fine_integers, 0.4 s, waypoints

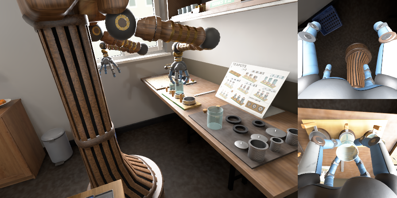R 640 60 148, 0 0 -100, 83 56 0, 63, tips 0 -41 178, 41 0 178, 0 41 178, -41 0 178. L 267 687 209, 0 0 -100, 100 7 0, 195, tips 0 110 179, 110 0 179, 0 -110 179, -110 0 179. Base. Camera -200 -908 570, 45 80 -39, 84 -52 -12
64039,5953,14784,-14752,-27712,-6,6291,0,-4137,17787,4125,-33,17826,34,4114,17786,-4114,-29,17795,26711,68742,20889,-21358,-23018,-36,19540,0,10971,17885,10982,1,17879,-2,-10979,17881,-10983,0,17879,0,0,0

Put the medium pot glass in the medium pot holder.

64042,5748,14771,-14747,-27706,-25,4801,0,-2940,17301,2014,-22,16986,34,2116,16961,-2109,-19,16972,26714,68738,20891,-21358,-23017,-33,19540,0,10971,17885,10982,0,17879,-1,-10982,17880,-10983,0,17879,1,6,0
